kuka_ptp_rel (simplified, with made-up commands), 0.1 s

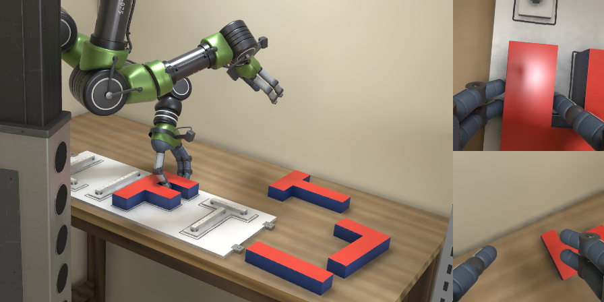R joints 50 -20 129 45 -74 70, 401 -469 262, 50 -50 -71, -70 -71 0, 65, tips 0 -42 146, 12 40 147, -12 40 147. L joints -58 32 36 35 -95 23, 269 -274 36, -13 -29 -95, -92 39 0, 47, tips 0 32 144, 12 -31 146, -12 -31 146. Torso joints 816. Base. Camera -1345 -620 796, 92 13 -38, 16 -98 7

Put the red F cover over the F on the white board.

R: GRIP(65.7)
L: PTP_REL {A1 0.00, A2 -1.67, A3 4.79, A4 0.28, A5 -2.54, A6 1.82}
L: GRIP(57.6)
L: SET_thumb({thumb_x 0.0, thumb_y -0.3, thumb_z 1.0})
